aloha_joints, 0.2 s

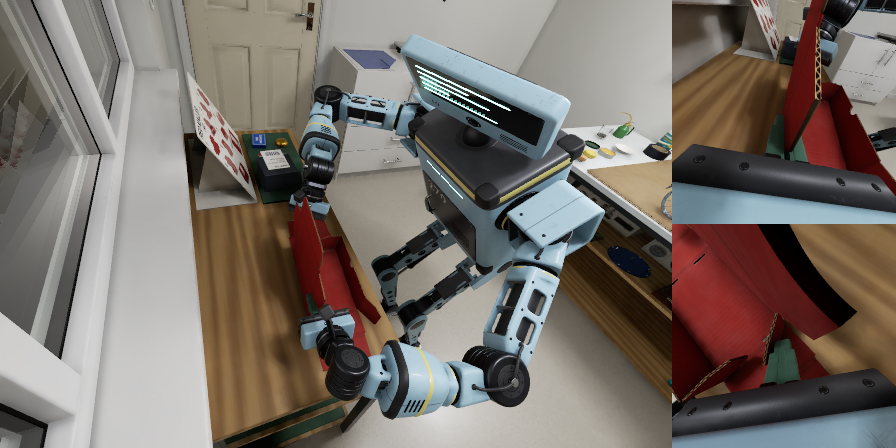R joints 120 41 -100 112 70 -50 25, 540 -84 35, 33 42 -85, 79 -61 1, 0. L joints 84 39 -46 75 124 -73 -79, 588 150 85, -3 -94 -33, -100 5 -5, 3. Torso joints 317. Base. Camera 775 488 734, -37 -61 -71, -92 37 16
[1.460, 0.675, -0.808, 1.316, 2.172, -1.268, -1.382, 0.02, 2.088, 0.712, -1.743, 1.948, 1.215, -0.874, 0.434, 0.00, 0.317, 0.000, 0.000, 0.000]

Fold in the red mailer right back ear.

[1.455, 0.674, -0.815, 1.312, 2.164, -1.264, -1.379, 0.03, 2.075, 0.662, -1.728, 1.983, 1.085, -0.973, 0.709, 0.01, 0.317, 0.000, 0.000, 0.000]
